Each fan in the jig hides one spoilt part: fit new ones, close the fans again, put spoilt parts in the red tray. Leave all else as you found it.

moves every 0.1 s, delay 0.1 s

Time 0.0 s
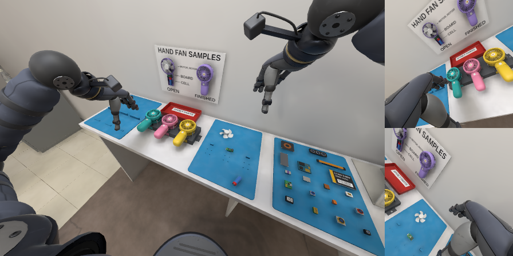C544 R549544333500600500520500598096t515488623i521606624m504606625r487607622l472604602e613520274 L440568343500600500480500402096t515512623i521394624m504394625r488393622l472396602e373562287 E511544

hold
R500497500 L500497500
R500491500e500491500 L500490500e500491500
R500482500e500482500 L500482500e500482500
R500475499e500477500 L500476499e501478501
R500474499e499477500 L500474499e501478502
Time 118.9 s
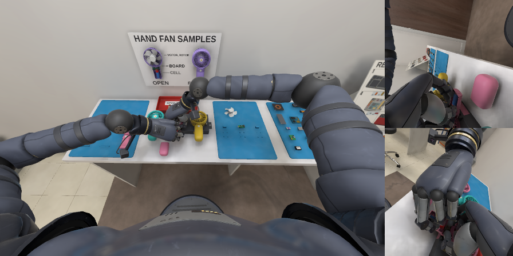C556 R482615335505600495400505502004t518532608i519558608m507544564r490542557l478541552e579551319 L480612326523578558407500537018t515469624i524437626m507437625r490460566l479461560e375572278 E498555

R501500501t501514492i502488493 Li501493501
Rt500500499i500499500m500499501r500500501l500499501
Rt500498500i499501500
Rt500497500i499503500 Li502493501
Rt500495500i499505499
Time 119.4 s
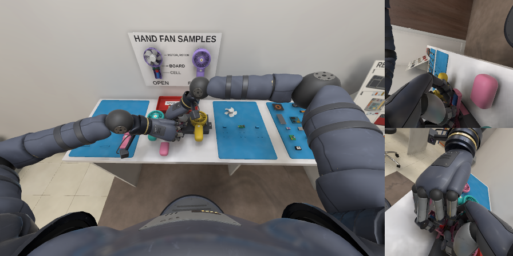C556 R482615335505600495400505502004t517532608i519558609m507544564r490542557l478541552e579551319 L480612326523579558407500537018t515469624i523437625m507437625r490460566l479461560e375572278 E498555

Rt500497500i499506500m500500503r500500502l501500502
Rt500499499m500500506r500498503
Rt500501499i499502500m500500506r500498504l501498505
R501500500m500500506r500499503 Li502493502
Rt500501499l500499504
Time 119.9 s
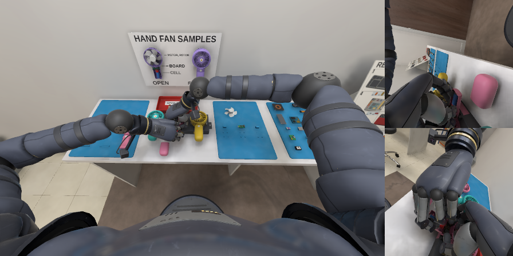C556 R482615335505600495400505502011t517528607i518564608m507544570r490541561l478540555e579551319 L480612326523579558407500537018t515469624i524436625m507437625r490460566l479461560e375572278 E498555

R501501500m499500503r500500502
R501502500r500500502
R501503500r500500502l501500501
R500503500r500500502l501500501
R500502501r500500502
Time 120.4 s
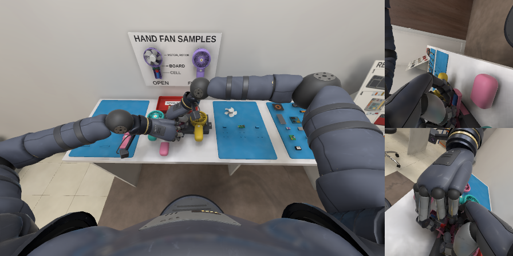C556 R483616335505600495400505502010t517529606i517565608m506544574r490541564l478539559e580552319 L480612326523578558407500537018t515469624i524437625m507437625r490460566l479461560e375572278 E498555

hold
hold
R500501500
hold
Rt500505500i501495500
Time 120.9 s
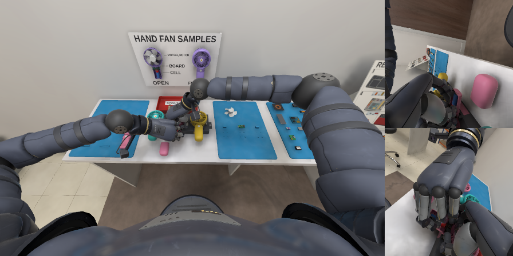C556 R483616335505600495400505502010t517529606i518564608m506544574r490541566l479539559e579552319 L480612326523578558407500537018t515469624i524437625m507437625r490460566l479461560e375572278 E498555

hold
Rt500503500
Rt500499499i500495500
Rt500499499i499500500
Rt501503498i500497499r500500499l500500499
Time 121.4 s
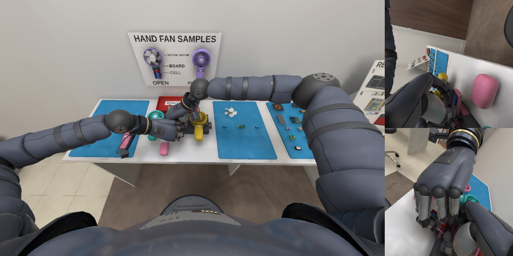C556 R483616335505600495400505502007t517530607i518559608m506544574r490541566l479539559e579552319 L480612326523578558407500537018t515469624i524437625m507437625r490460566l479461560e375572278 E498555

Rt501508497i501495497m500500497r500500497l500500497
Rt501510496i501492496
Rm500500497r500500497
R500500501t501510495i502490495m500500497r500500497l501501498
R500499501m500500497l501501498
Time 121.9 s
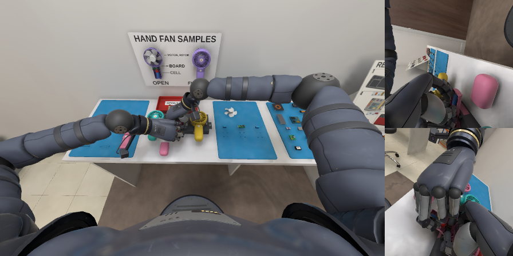C556 R483616335505600495400505502006t518531607i518560608m506544571r490540563l479539557e579552319 L480612326523578558407500537018t515469624i524437625m507437625r490460566l479461560e375572278 E498555

R500498500m500500497r500500497l501501498
R500495500m500500497l500500498
R500492500m501500497r500501497l500500498
R501493500
Rm500500497r500501498l500501498
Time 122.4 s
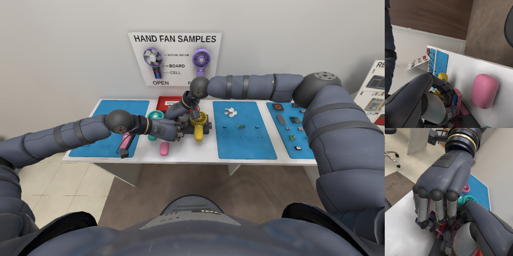C556 R483614335505600495400505502006t518531608i518560608m506544566r490541559l479540554e580551319 L480612326523579558407500537018t515469624i524437625m507437625r490460566l479461560e375572278 E498555

hold
R500500501m500501498r499501498 Li502493501
hold
R500496500 L501503500t500509501i502484501m500491500
R500488500 L501502500t500517501i502473500m500483500
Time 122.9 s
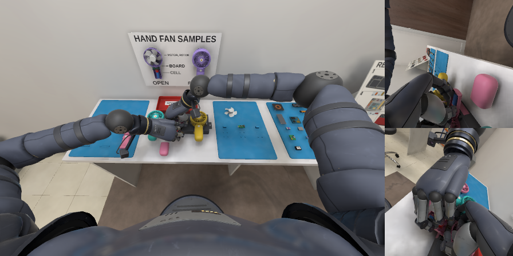C556 R483613335505600495400505502006t518531608i518560608m507545563r490542556l478541551e580550319 L480612326523579558407500537018t515470624i524437625m507436625r490460566l479461560e375572278 E498555

R500479506500503500500 L501501500t500524500i503461497m500476500
R500472516501506500500e500482500 L502500499t500527500i503450494m500474500e501501501
R502477530502511500500e497482501 L505499498t500520500i502448492m500481500e502499503
R502488544504517500500 L508497496i501448490
R503497552504520500500 L511493496t500504499i500448487
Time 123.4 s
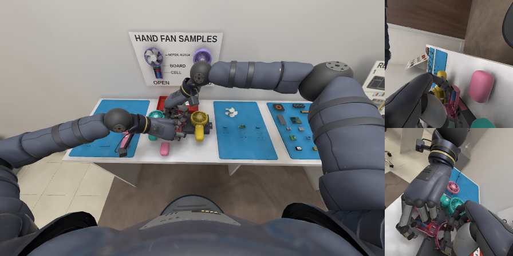C556 R483603342505600496401505511006t518531608i518560608m507545563r490542556l478541551e581544319 L479611327521579558407499536071t515501625i524425625m507405626r490460566l479461560e376570278 E498555

R504500555505521500500 L512485496i499449486
R504505553505520500500e483498504 L505479499497499499500
R502513549504519500500e480500504 L486476505494496501500i499501501
R497524536503514499500 L468481508489494502500i501524511
R495535518503507499500 L455489511486492502500i501525511
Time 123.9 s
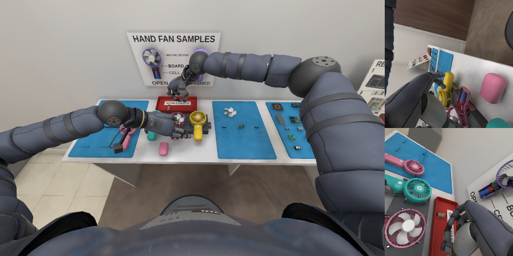C556 R483605370505600501411504546006t518531608i518560608m507545563r490542556l478541551e570543321 L476603327520581554406500535096t515505624i523375614m507402626r490460566l479461560e373566279 E498555

R498539506 L452495514484491503500i501515505
R501536501 L453498514483492503500
R502528500 L454498514483492503500i500503500
R500520499t500510494i502491496r500501500l500501499 L452499514484491504500
R499511500 L451499514484491504500
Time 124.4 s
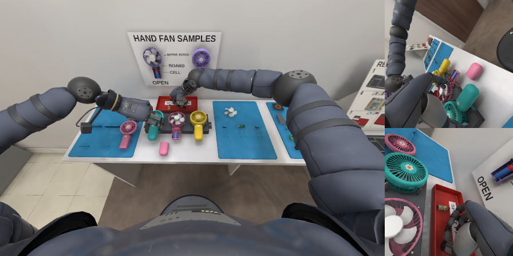C556 R483623375506600503415504552006t518531608i518560608m507545563r490542556l478541551e566554321 L449600334508596528402503518088t515505624i524402625m507402626r490460566l479461560e368559271 E498555

L451499514484491504500e499493500
L456503513485492503500e501494504
R500501499 L462511511486494503500
R501501499 L474517508490496503500
L488519504
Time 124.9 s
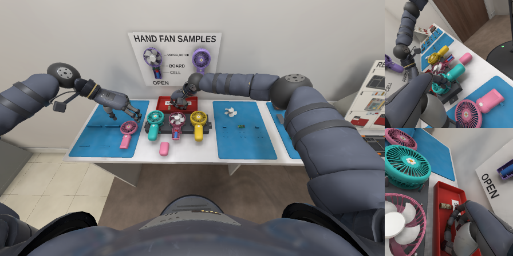C556 R483625375506600503415503552006t517532607i520560608m507545563r490543556l478542551e566554322 L427602339501600504400501505088t515505624i524402625m507402626r490460566l479461560e368558272 E498555

L497515501499499501500
hold
hold
hold
hold
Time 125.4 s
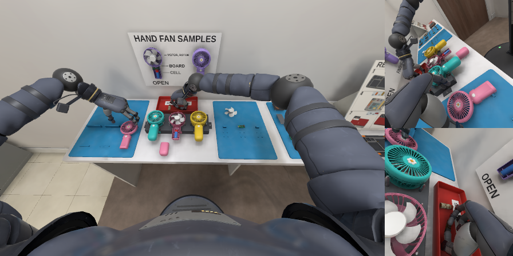C556 R483625375506600503415503552006t517532607i520560608m507545563r490543556l478542551e566554321 L424608340500600499400500502088t515505624i524402625m507402626r490460566l479461560e369560273 E498555

R500500500t501507496i500492497
R500499500t500503499i500497499
R500498500t500499500i500501500
Rt500498500i501502500
R500497500t500496500i500504500
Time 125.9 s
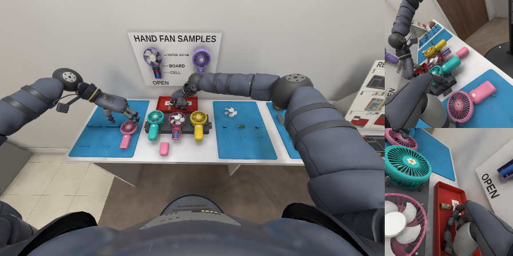C556 R483625375506600503415504552006t517531607i519560608m507545563r490543556l478542551e566554321 L424608340500600499400500502088t515505624i524402625m507402626r490460566l479461560e369559273 E498555

R500495500t500498500i500504500m500500502r500499501l500499501
R500488500t500500499i499503499m500499506r500498504e502490500
R500479500r500499503l501498505e502487501
R500467500i498500499m500500506r500499507l501499503e503481501
R502459498i499500500m500500506r500499505l501499506e508479499
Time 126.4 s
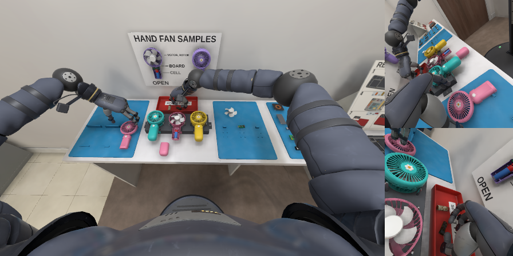C556 R483619375506600503415503552010t517529607i519565608m507544568r490541559l478541552e567551322 L424608340500600499400500502088t515505624i524402625m507402626r490460566l479461560e369559273 E498555

R513460493499498500500r500500504e519477496
R526470484498495500500r500500502l500499504
R538482479497493500500r500500502l500500502
R543492476497492500500 L501500500
R545498474497491500500l501500501
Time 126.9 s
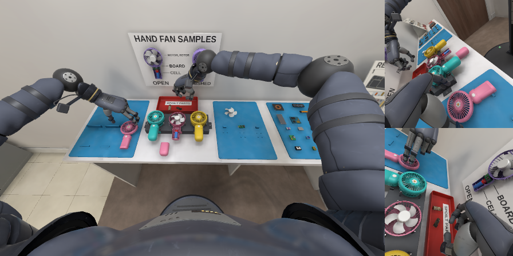C556 R492602369506600502412504547010t517529606i518565608m507544574r490541565l478539559e580542319 L424608340500600499400500502088t515505624i524402625m507402626r490460566l479461560e369560273 E498555

R545499473497491500500e543500480
R546499474497491499500m499500501
R547498477497491499500
R549499479496491500500
R550500481496491500500
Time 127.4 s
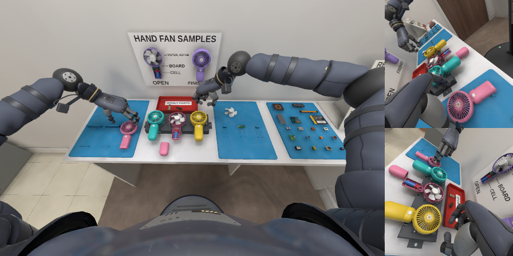C556 R519601354506600498405506530010t517529606i518565608m506544574r490540566l479539560e607543304 L424608340500600499400500502088t515505624i524402625m507402626r490460566l479461560e369560273 E498555

R550500484496491499500
R550500486497491499500e526502474 Le500500500
R551501487497491500500e524500473
R550501489497491500500
R548507491497491499500
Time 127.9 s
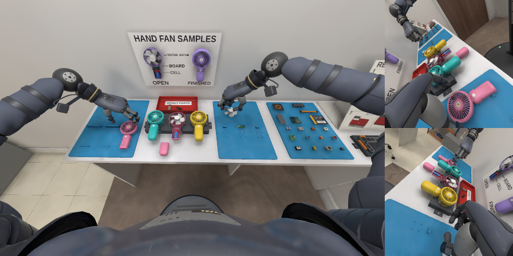C556 R543600346507600494401507515010t517529606i518565608m506544574r490540566l479539560e619545292 L424608340500600499400500502088t515505624i524402625m507402626r490460566l479461560e369560273 E498555

R542514492497493499500
R526524494497495499500
R511530498
R502529500
R501522501
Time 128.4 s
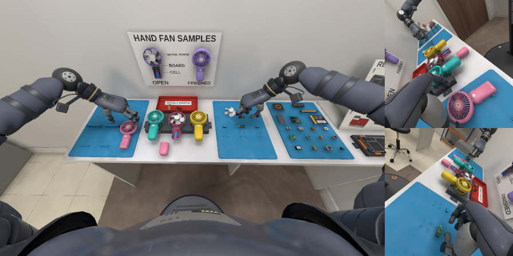C556 R561609343508599491400508504010t517529606i518565608m506544574r490540566l479539560e624549285 L424608340500600500400500502088t515505624i524402625m507402626r490460566l479461560e369559273 E498555

R500511500
hold
hold
hold
R500506500e500499500
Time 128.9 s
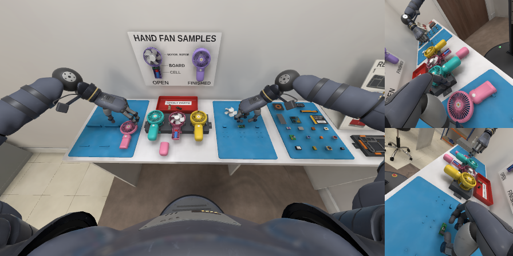C556 R561615343508599491400509504010t517529606i518565608m506544574r490540566l479539560e624551285 L424608340500600500400500502088t515505624i524402625m507402626r490460566l479461560e369559273 E498555

R499512500e499501501
R499516500501500501500e499504501
R499516500
R500513499
R500509499
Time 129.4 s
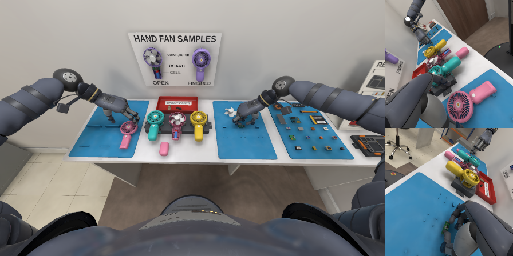C556 R561622343508599492400508504010t517529606i518565608m506544574r490540566l479539560e623553286 L424608340500600499400500502088t515505624i524402625m507402626r490460566l479461560e369560273 E498555

R500505500
hold
hold
Rt500504500i500496501
Rt500505500
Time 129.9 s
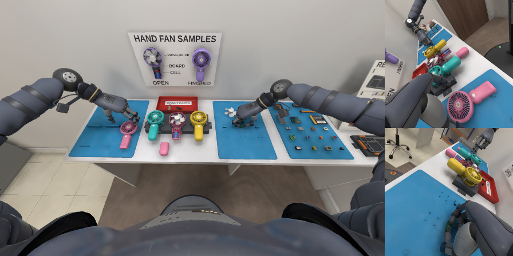C556 R561624343508599492400508504010t517529606i518564607m506544574r490540566l479539560e623554286 L424608340500600500400500502088t515505624i524402625m507402626r490460566l479461560e369560273 E498555

Rt501500500i500495501
Ri501495500
Rt501499499i501495500
Ri501495500
Rt500503499i500499499
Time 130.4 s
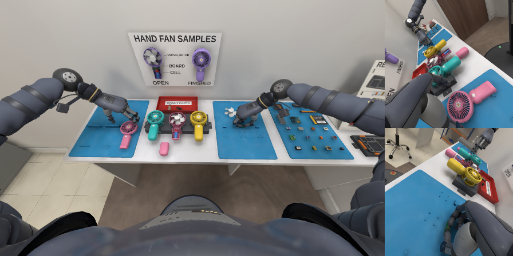C556 R561624343508599492400508504006t518530607i519558608m506544574r490540566l479539560e623554286 L424608340500600500400500502088t515505624i524402625m507402626r490460566l479461560e369560273 E498555

Rt500505498i500498498m500500498r500500498l500500498
Rt500506498i500497498m501500497r500500497
R500500500l500500497
Ri501494498m500500497r500500498
R499499500i501493497m500500497r500501498l500501498
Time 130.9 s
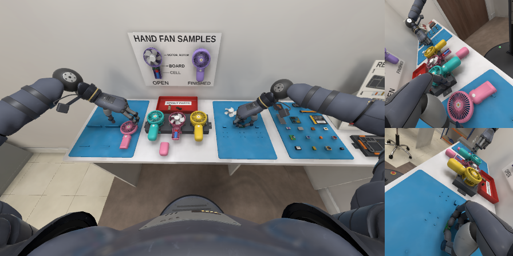C556 R561624343508599492400508504004t518532607i518559608m507544572r490540564l479539558e623554286 L424608340500600500400500502088t515505624i524402625m507402626r490460566l479461560e369560273 E498555

R499497500 L499500500
R499493500t500505497i501492496m500500498r500501498l500501498
R500489500
R501488500t500507496i502491495m500500498r500501497l500500498 L501500500
R501489500
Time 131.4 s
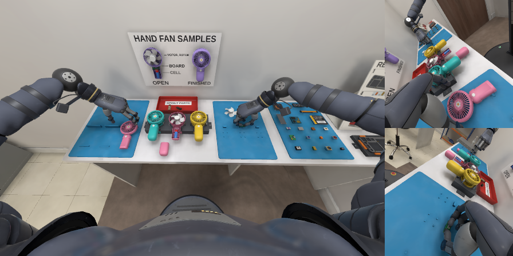C556 R560621342508599492400508504004t518532607i518559609m506544568r490541561l478540555e623553285 L424608340500600499400500502088t515505624i524402625m507402626r490460566l479461560e369559273 E498555

R500493500t500508496i502490494m500500497l500500498
hold
Rt500509495i502489493m500501498r500500498l501501499
hold
R500498500t500510494i502488492m500501498r500501498l500501499
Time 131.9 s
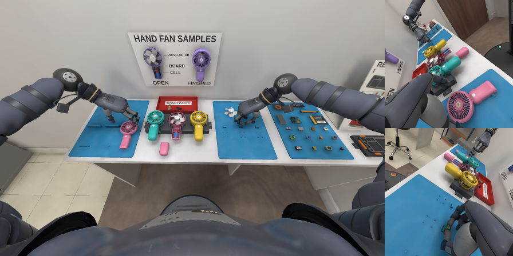C556 R561618342508599492400508504004t518532607i518558608m506544565r490542558l478541553e624552285 L424608340500600499400500502088t515505624i524402625m507402626r490460566l479461560e369560273 E498555

R500489500
R499478500
R493466499
R484460498e497484506
R467470497500499499500
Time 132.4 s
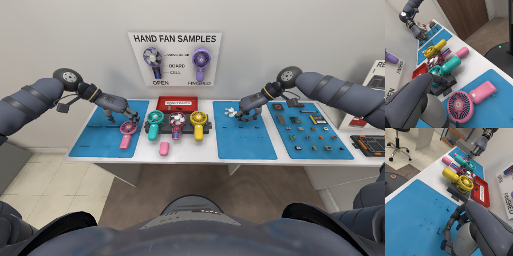C556 R559610342508599492400508504005t518532607i518558608m506545563r490543556l478542552e624550285 L424608340500600499400500502088t515505624i524402625m507402626r490460566l479461560e369560273 E498555

R452486495
R444497494
R443499495499500499500e475496528
R444500494e471495530
R444500494e470495528
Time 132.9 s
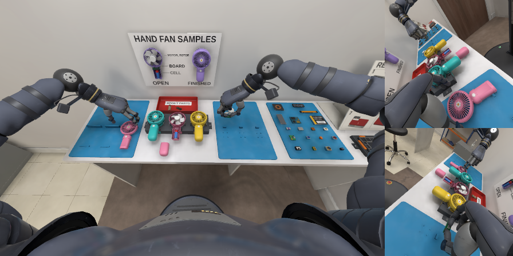C556 R535602340510599491401510503005t518532607i518558608m506545563r490543556l478542552e615546296 L424609340499600499400500502088t515505624i524402625m507402626r490460566l479461560e369560273 E498555

R444500494501499500500e467496527
R444500494e462494527
R444500494
R444499494500500500500
R445502494
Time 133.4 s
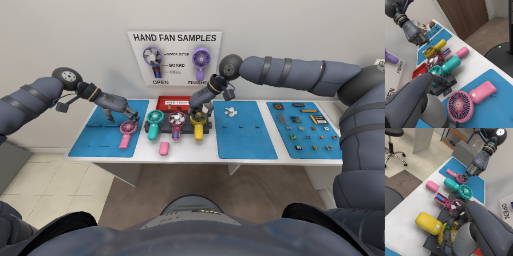C556 R505601337511599491401511502005t518532607i518558608m506545563r490543556l478542552e596542311 L424608340500600500400500502088t515505624i524402625m507402626r490460566l479461560e369559273 E498555

R448506495500500499500e454499518
R464516497e465503512
R481526498
R494527499
R500522500
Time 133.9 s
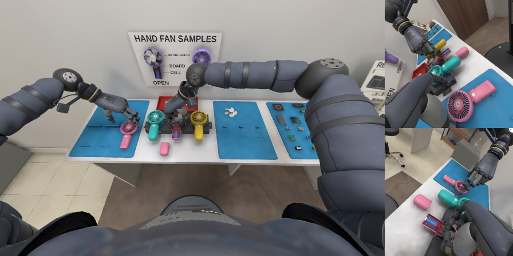C556 R483608335512599491401513502005t518532607i518558608m506545563r490543556l478542552e576545320 L424608340500600499400500502088t515505624i524402625m507402626r490460566l479461560e369560273 E498555

R501514501
R500507500
R500502499
hold
R501501498
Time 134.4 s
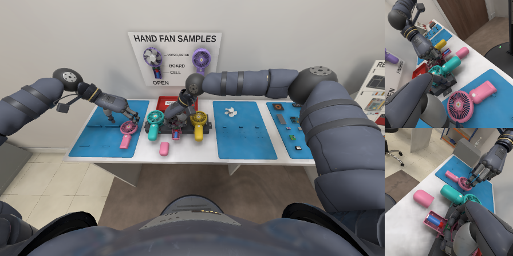C556 R482615335512599491401512502005t518532607i518558608m506545563r490543556l478542552e575549320 L424608340500600500400500502088t515505624i524402625m507402626r490460566l479461560e369560273 E498555

hold
R500501498
hold
R500500500
R500500501
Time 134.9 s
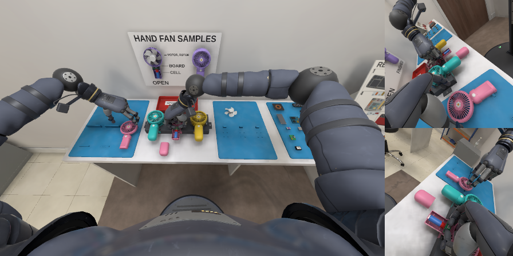C556 R482615335512599491401512502005t518532607i518558608m506545563r490543556l478542552e576549320 L424608340500600499400500502088t515505624i524402625m507402626r490460566l479461560e369560273 E498555

R500501502
R500500502
R500500502
R500500502
R500501501
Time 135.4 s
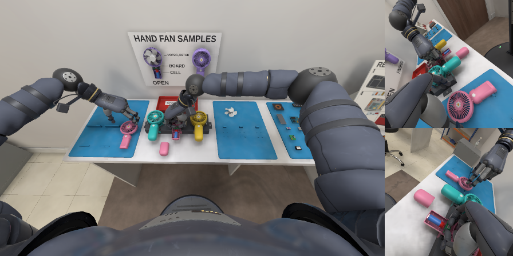C556 R482615335512599491401512502005t518532607i519558608m506545563r490543556l478542552e575549320 L424608340500600500400500502088t515505624i524402625m507402626r490460566l479461560e369560273 E498555

R500501500 L500500500
R501501500
hold
R502500500
R502501500
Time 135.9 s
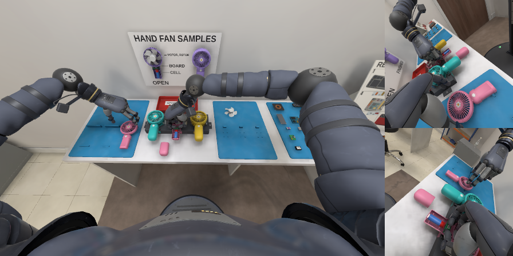C556 R483615335512599491401512502005t518532607i519558608m506545563r490543556l478542552e576549320 L424608340500600500400500502088t515505624i524402625m507402626r490460566l479461560e369560273 E498555

R501501500
R500502500
hold
hold
hold
